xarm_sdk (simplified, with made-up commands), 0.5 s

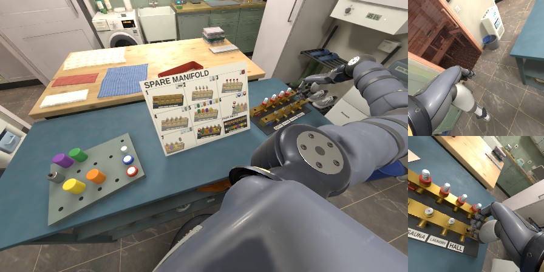R 156 -824 96, 0 0 -100, 93 -37 0, 9, tips 15 35 124, 24 59 126, 7 59 125, -10 43 56, -22 42 51. L 297 557 239, 0 0 -100, -88 -48 0, 96, tips 15 12 123, 21 -106 124, 4 -106 125, -12 -107 122, -28 -104 102. Base. Head -45 52. Camera 103 -53 525, 43 -43 -79, -71 -70 0
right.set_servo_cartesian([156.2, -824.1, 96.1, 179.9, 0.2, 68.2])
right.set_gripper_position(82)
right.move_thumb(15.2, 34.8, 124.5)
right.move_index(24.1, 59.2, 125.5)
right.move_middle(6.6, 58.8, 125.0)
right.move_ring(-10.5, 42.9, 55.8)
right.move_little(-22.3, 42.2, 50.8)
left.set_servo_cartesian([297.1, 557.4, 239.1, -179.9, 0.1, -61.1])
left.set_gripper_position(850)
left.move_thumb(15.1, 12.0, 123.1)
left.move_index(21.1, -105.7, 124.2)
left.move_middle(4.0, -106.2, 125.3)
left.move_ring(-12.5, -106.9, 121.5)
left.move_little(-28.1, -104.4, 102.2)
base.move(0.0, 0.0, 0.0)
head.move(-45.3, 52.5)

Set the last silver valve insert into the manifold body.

right.set_servo_cartesian([154.7, -824.0, 88.0, 179.9, 0.2, 68.2])
right.set_gripper_position(0)
right.move_thumb(16.2, 49.2, 119.5)
right.move_index(22.6, 51.7, 122.5)
right.move_middle(5.6, 51.8, 122.0)
right.move_ring(-10.7, 43.0, 55.7)
right.move_little(-21.9, 42.2, 50.7)
left.set_servo_cartesian([297.0, 557.6, 239.0, -179.9, 0.1, -61.1])
